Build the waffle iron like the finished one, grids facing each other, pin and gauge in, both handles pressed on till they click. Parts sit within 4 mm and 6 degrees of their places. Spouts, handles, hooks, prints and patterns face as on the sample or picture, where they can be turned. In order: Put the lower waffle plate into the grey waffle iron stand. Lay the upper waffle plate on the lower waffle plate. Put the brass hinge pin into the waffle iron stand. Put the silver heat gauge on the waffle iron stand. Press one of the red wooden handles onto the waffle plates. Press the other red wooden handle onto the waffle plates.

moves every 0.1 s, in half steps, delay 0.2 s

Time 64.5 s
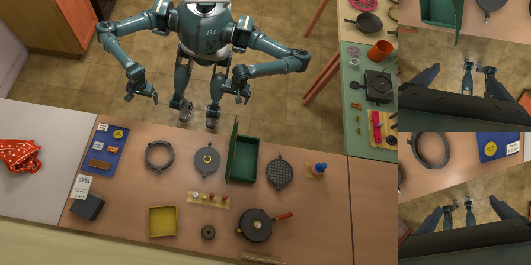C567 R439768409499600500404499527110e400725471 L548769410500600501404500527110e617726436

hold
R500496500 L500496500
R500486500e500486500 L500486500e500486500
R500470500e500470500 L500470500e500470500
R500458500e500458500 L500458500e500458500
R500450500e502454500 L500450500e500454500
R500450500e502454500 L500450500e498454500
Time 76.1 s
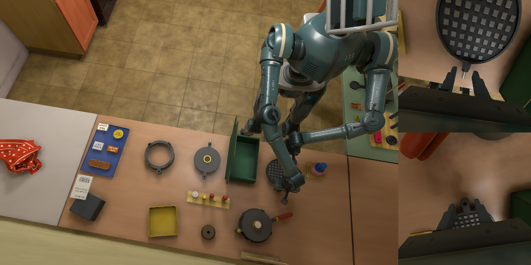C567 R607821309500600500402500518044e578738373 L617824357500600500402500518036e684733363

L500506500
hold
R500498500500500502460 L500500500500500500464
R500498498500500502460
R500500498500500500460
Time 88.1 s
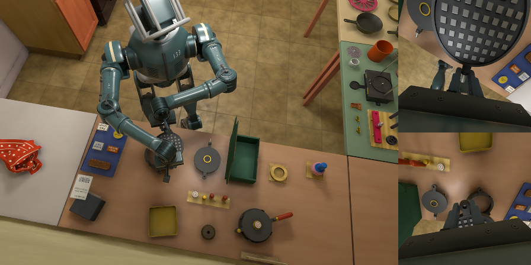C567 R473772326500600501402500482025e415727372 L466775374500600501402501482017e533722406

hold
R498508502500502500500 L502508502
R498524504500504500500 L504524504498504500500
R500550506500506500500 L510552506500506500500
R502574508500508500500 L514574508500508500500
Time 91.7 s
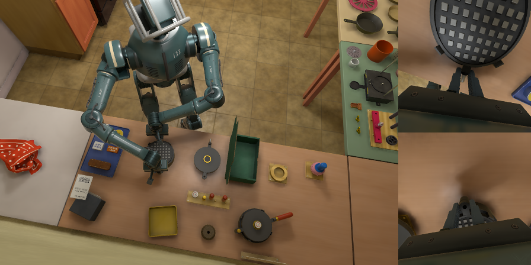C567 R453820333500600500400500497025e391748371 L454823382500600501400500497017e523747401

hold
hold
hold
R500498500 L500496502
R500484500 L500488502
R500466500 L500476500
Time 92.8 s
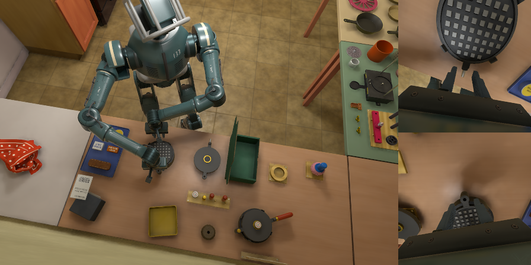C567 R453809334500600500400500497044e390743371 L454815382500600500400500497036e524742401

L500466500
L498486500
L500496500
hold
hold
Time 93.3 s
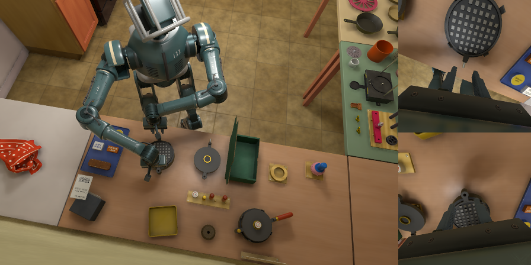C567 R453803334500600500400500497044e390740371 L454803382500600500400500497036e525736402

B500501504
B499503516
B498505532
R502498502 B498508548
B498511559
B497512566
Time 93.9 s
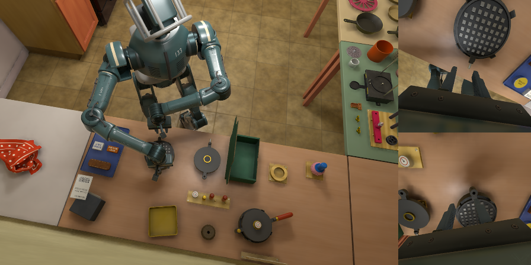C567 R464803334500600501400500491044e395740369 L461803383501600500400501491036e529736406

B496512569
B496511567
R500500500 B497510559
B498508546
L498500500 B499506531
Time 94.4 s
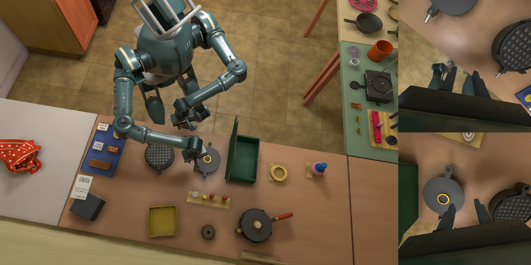C567 R503803344500600500406500467044e428740361 L489803390500600500406500467036e549736428

B500503515
hold
hold
hold
hold
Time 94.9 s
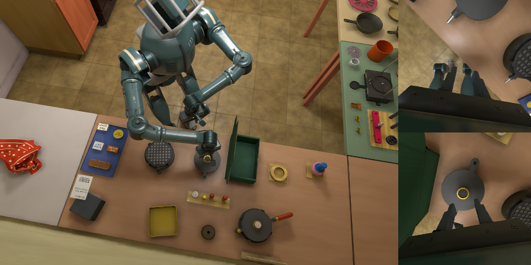C567 R515803349500600500409500459044e442740360 L497803394500600500409500459036e556736439

hold
hold
R500502492500506500500 L508502494500506500500
R500504484500512500500 L518504486500512500500
R497510468500524500500 L535508469500524500500
R497514454500536500500 L551512455500536500500
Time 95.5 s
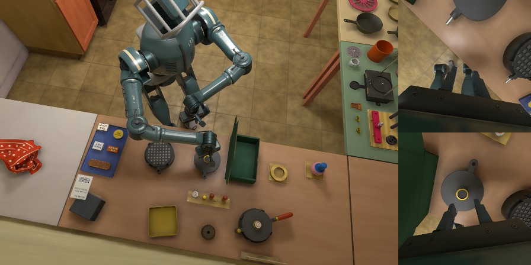C567 R515803348500600500407500462044e442740360 L498803393500600500407500462036e556736439

R497520438500546500500 L567518443500546500500
R497526432500552500500 L575522438500550500500
R495526434498548500500 L571524441500548500500
R495524446498540500500 L559524451500542500500
R497516462498528500500 L541516465500530498500
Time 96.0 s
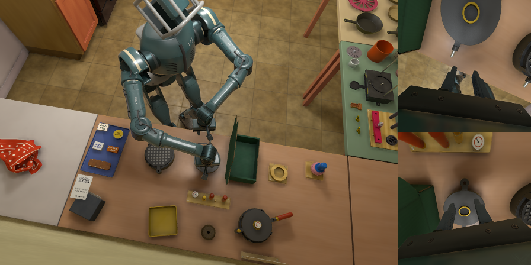C567 R514808334500600501400500499044e444743360 L514808380500600500400500498036e557741440

R500510476500518500500 L526510477498518498500
L510504490498510500500
R500500498
hold
L500500500
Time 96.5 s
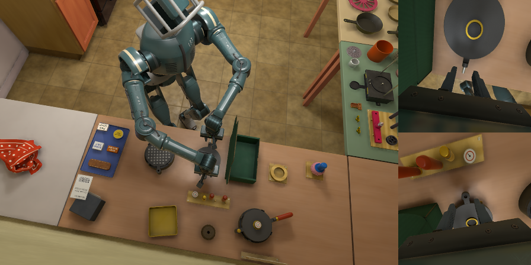C567 R513811326500600501402500518044e448746361 L522811373500600500402500519036e556745439

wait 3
L498500498
hold
L498500500
hold
hold
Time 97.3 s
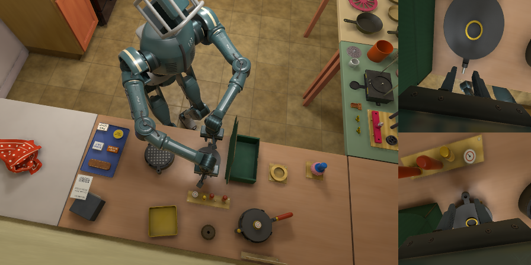C567 R513811326500600500402500518044e448746361 L522811373500600500402500518036e556745439

R498510498 L500510502
R496520496500502500500 L500520504
R496530496 L500532506
R496536498 L500538506
R498538500 L500540504
R500536500 L500536502
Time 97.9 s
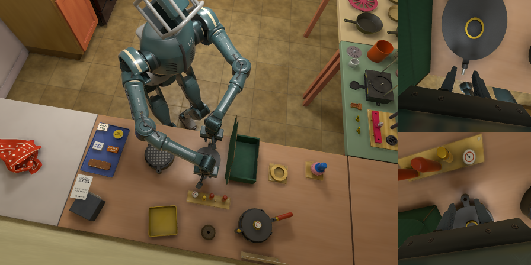C567 R512815326500600500402500519044e448748361 L522815373500600500402500518036e556747439

R500530500 L500530500
R500524500498500498500 L500524500
R500512500 L500512500
R500504500500500500500 L500504500
R500500500 L500500500
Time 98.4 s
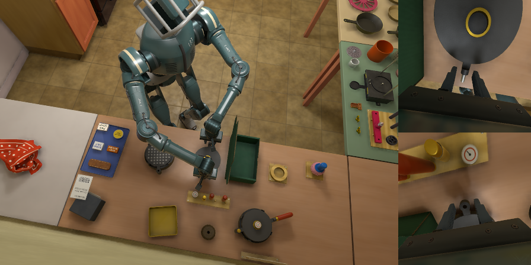C567 R512823326500600500402500519044e449752362 L522824374500600500402500518036e555751439

R500500500500500500460 L500500500500500500464
R500500500500500500460
R500500500500500500460
R500500500500500500466
R500500500
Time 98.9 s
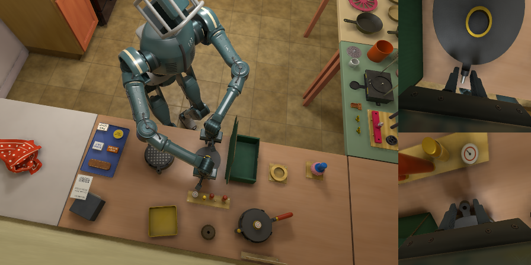C567 R512824326500600500402500519034e449752362 L522824374500600500402500518022e555752439

hold
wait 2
R500490500 L500490500
R500478500 L500478500
R500454500 L500454500
R500434500 L498434500
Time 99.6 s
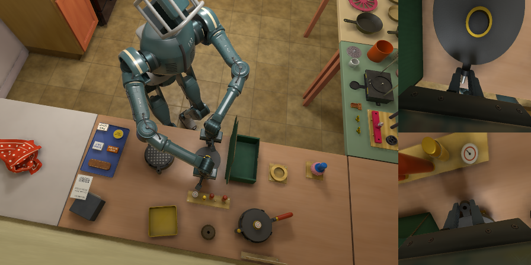C567 R512824326500600500402500519025e448752362 L522824374500600500402500518017e555752439

R500422500 L498424500
R500426500 L500426500
R500446502 L500446502500500500500
R500466502 L500466502
L500482502
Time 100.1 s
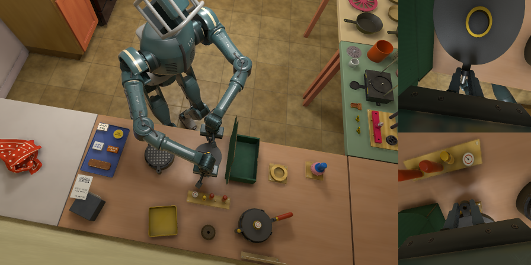C567 R512807325500600500402500519025e447745361 L522808374500600500402500518017e557743439

R500490500 L500490500
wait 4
L498496502
R500494502
hold
hold
B500499496
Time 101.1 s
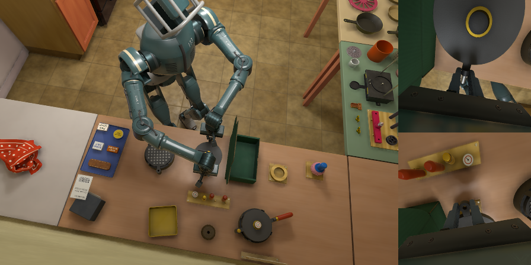C567 R512805326500600500402500519025e446743361 L522805374500600500402500518017e557741439

B500498484
B500496468
B499494452
B499492440
B499491433
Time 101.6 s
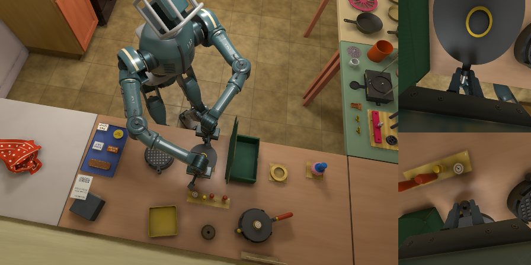C567 R501805322500600500403500525025e440743361 L514805370500600500403500524017e554741435

B500490431
B499491433
B499492441
B499494452
B500496466
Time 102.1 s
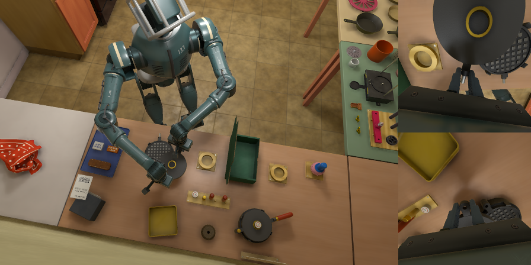C567 R457805316500600500412500548025e408743368 L481805359500600501412500547017e536741412

B500498483
hold
hold
hold
hold
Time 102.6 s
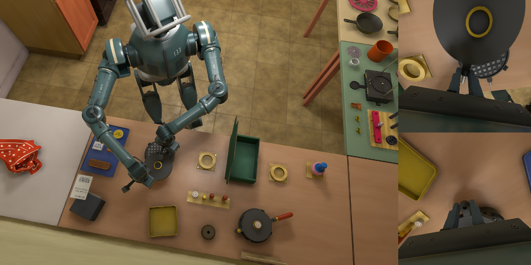C567 R442805316500600500416500555025e394743374 L469805357500600500416500554017e527741404

R508496506500494500500 L500496508500494500500
R522496512500488500500 L502496518500488500500
R540498521500478500500 L505498528500478500500
R553498527500470500500 L503498536500470500500
R561500533500466498500 L503498540498466500500
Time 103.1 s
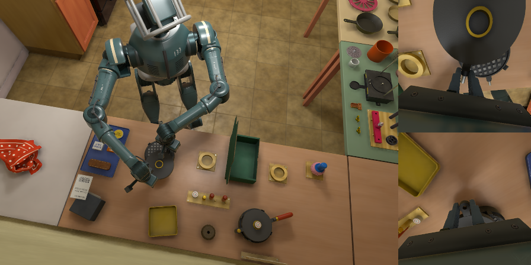C567 R445805317500600499413500550025e395743374 L470806360500600501413500549017e528741404

R563500535502466498500 L503498540498466502500
R565502537502466500500 L503500538498466502500
R565502537502466500500 L503500538498466502500
R565500537502466498500 L503500538496466502500
R561500535502468498500 L503498536496468500500
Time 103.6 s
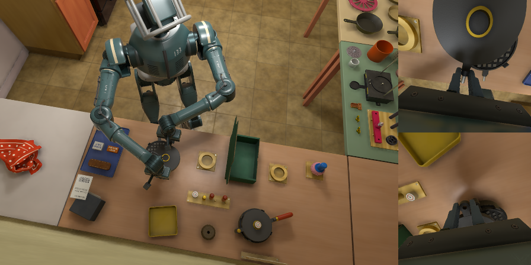C567 R460806324499600498402500522025e402744373 L471807372501600502402500520017e535740406

R547500527502474498500 L503498528498476500500
R530498517502484500500 L500496520500486502500
R514496508500492500500 L500496510498494502500
hold
hold
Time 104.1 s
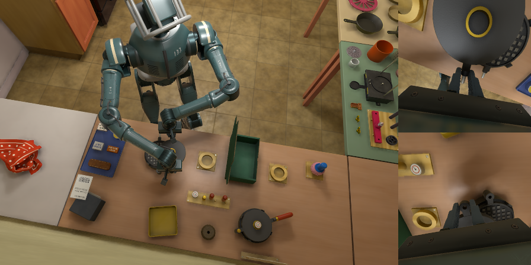C567 R472807330500600500400500499025e410745373 L471808379500600501400500497017e539740407

hold
R490498500 L488498504
R476502502 L474502507
R456508507 L456506511
R440510509 L442510513500502500500
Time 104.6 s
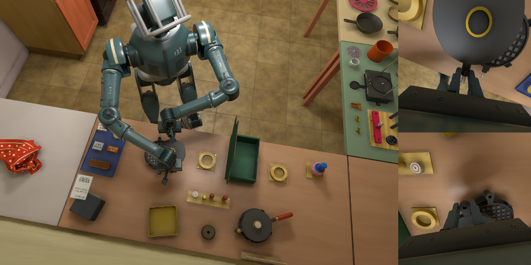C567 R471808330500600500400500498025e410745373 L470808379500600500400500497017e539740407

R434512509 L436512513
R436514507 L440514513
R454514505500500500500 L456516511
R472516503 L474516507
R488516500 L490518506
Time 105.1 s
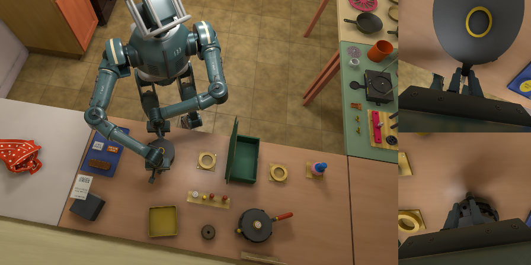C567 R456812333500600500400500499025e395746374 L456812382500600500400500498017e527742404

R494518500 L496518504
R498516500 L500518504
R498514498 L500514502
R500506498 L500508502
hold
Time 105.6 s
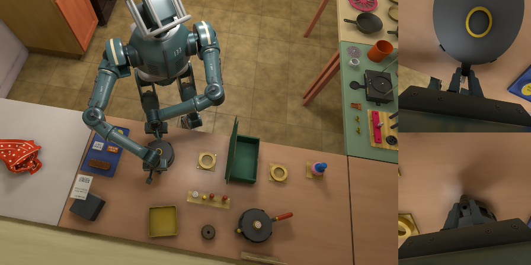C567 R453817333500600500400500499025e392748374 L453817382500600500400500498017e523746404

hold
R500498500500500500500 L500496500500500500500
hold
hold
hold
R500496500
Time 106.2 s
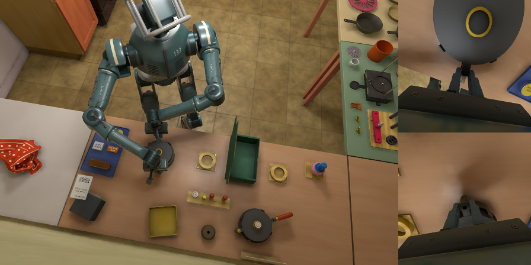C567 R453817333500600500400500499025e392749374 L453817382500600500400500498017e523746404

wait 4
R500500500500500500519 L500500500500500500519
hold
hold
R500500502
hold
hold
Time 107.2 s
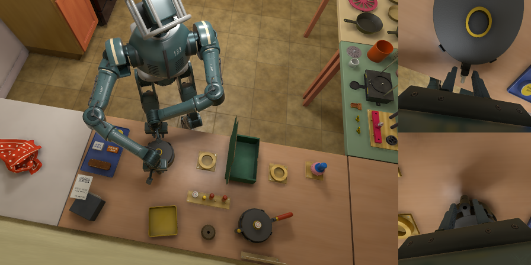C567 R453817333500600500400500499042e393749374 L453817382500600500400500498036e523746404

R500496500 L500496502
R500486500 L502488504502502500500
R496462500498498500506 L504468502
R490436500498496498500 L506442500500500500500
R474434505492486498500 L528434491496488498496
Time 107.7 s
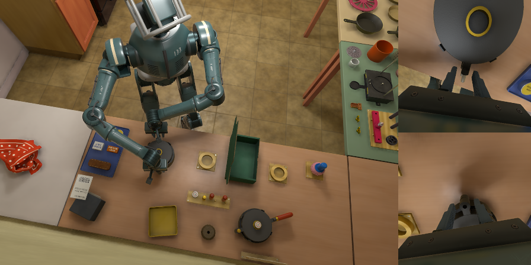C567 R453816333500600500400500499044e392748374 L453816382500600500400500498036e523745404

R452456509484470498500 L564450477492468494500
R446480509482464498500 L593466466490452490500
R458494505486472498500 L607476462488448490500
R476498502492484498500 L613480460486446490500
L615482460486446490500
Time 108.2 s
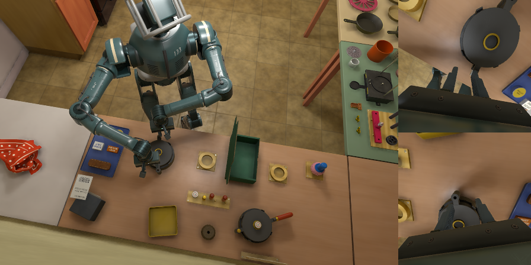C567 R445803334502599490402500481050e379742378 L465803378504600496402503478032e533737406

R498500500 L615484462486446490500
L615488462486446490500
L613490462488446490500
L615492462488446490500
L609494464488450490500
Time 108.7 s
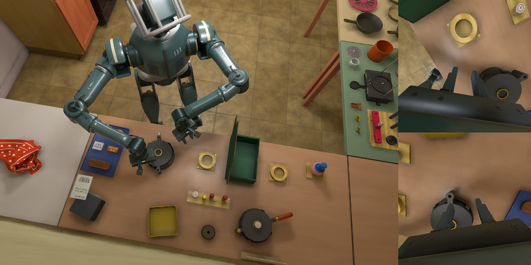C567 R442803335504599487404500474050e375742380 L496799368517598488426505433032e550731412

L601496468488454490500
L579496474490462492500
L552496483492476494500
L528498491496488496500
hold
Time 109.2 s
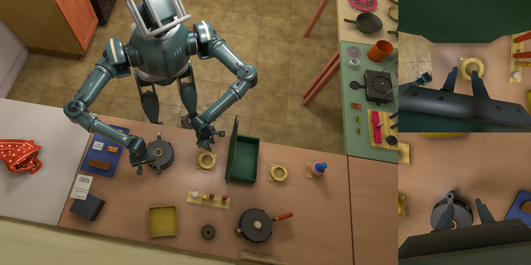C567 R442803335504599487404500474050e375742380 L523798359530595489462501408032e559731417

L502500498500498500500
L498500500
hold
hold
hold
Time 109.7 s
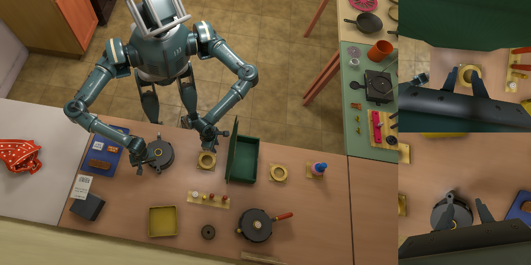C567 R442803335504599487404500474050e375742380 L527797358532594489468500405032e559731418

B500499494
B500498483
B500496469
B499494457
B499492447
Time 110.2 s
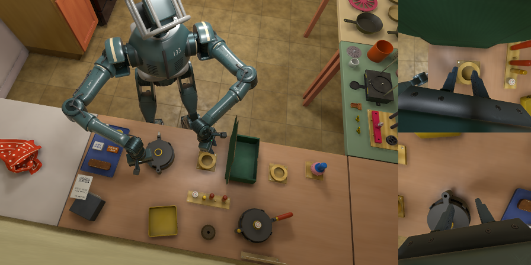C567 R437803335503599487403500477050e373742381 L523797356532594488465500407032e558731415

B499491439
B499491431
B499490426
B499489423
B499489422
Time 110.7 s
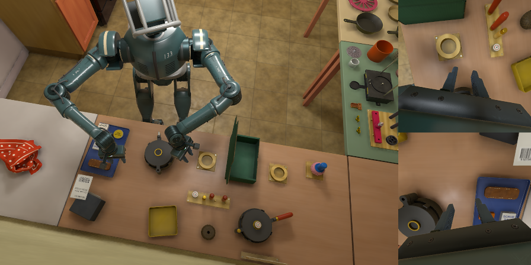C567 R401803343501599486400500499050e351742400 L490797344528594481445500417032e539731396

B499490423
B499490426
B499490432
B499491439
B499493449
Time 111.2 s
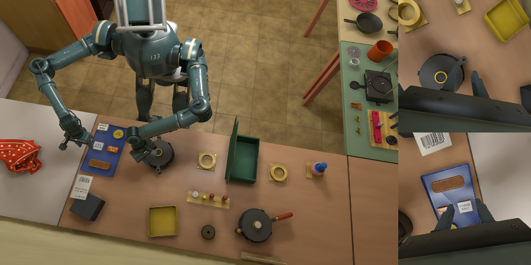C567 R360803364497599486404501527050e327742433 L445797340522594474424500435032e507731376

B499495459
B499496471
B500498483
hold
hold
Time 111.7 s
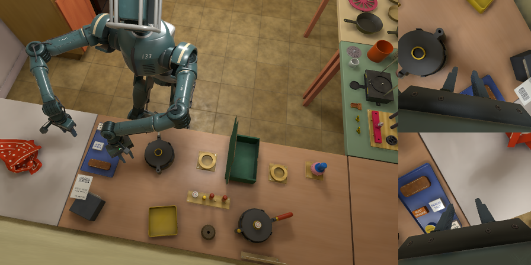C567 R340803381495599487409501542050e318742457 L420797344518594471414500448032e484731369

hold
hold
hold
hold
L512500494500496500500
L528500487500492500500
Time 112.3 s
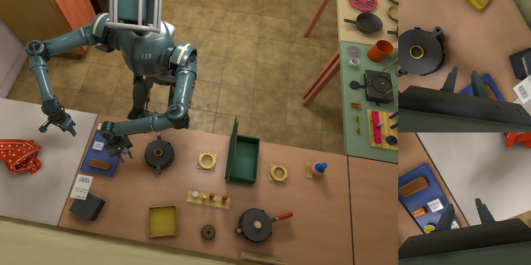C567 R340803381495599487409500542050e318742458 L420797343518594471414500449032e483731368

L555500475500484500500
L579502464500476500500
L597502456500470500500
L605502452500466500500
L609502452500466500500
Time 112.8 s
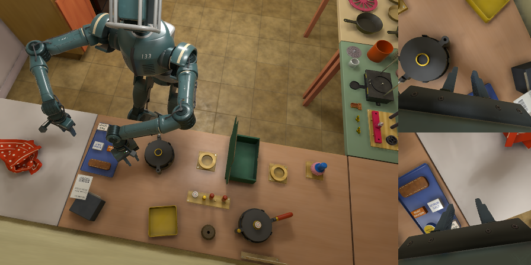C567 R340803381495599487409500542050e318742458 L430797339521594473421500439032e491731368

L611504450500466500500
L611506450500464500500
L609508452500464500500
L609508452500466500500e544504511
L609510452500466498500
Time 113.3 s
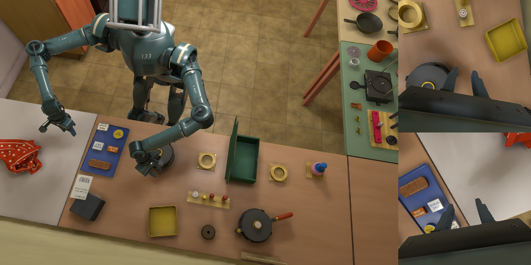C567 R340803381495599487409500542050e318742458 L459798326528594481444500417032e510733370

L607510452500466500500
L607514452500466500500
L607514452500466500500
L605514452500468500500
L597514456498470500500
